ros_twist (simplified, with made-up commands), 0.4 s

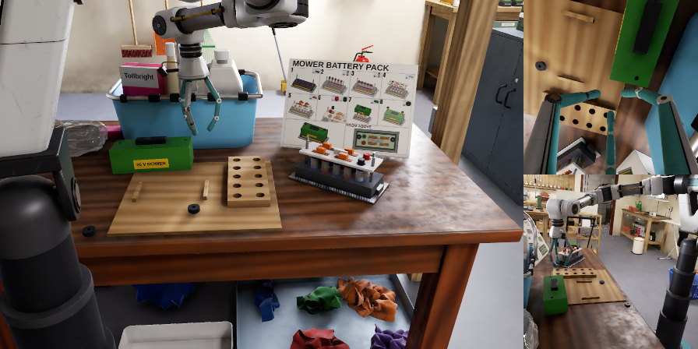R 607 -334 138, -7 -1 -100, 86 -51 -6, 46, tips 0 -29 199, 26 15 199, -26 15 200. Base. Camera -524 -159 596, 84 -27 -47, -31 -95 0

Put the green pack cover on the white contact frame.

twist: {linear: {x: 0.108, y: 0.188, z: -0.026}, angular: {x: -0.02, y: 0.02, z: -0.41}}
gripper: {position: 0.046}
thumb: {thumb_x: 0.000, thumb_y: 0.000, thumb_z: 0.000}
index: {index_x: 0.000, index_y: 0.000, index_z: 0.000}
middle: {middle_x: 0.000, middle_y: 0.000, middle_z: 0.000}
cmd_vel: {linear: {x: 0.000, y: 0.000}, angular: {z: 0.000}}
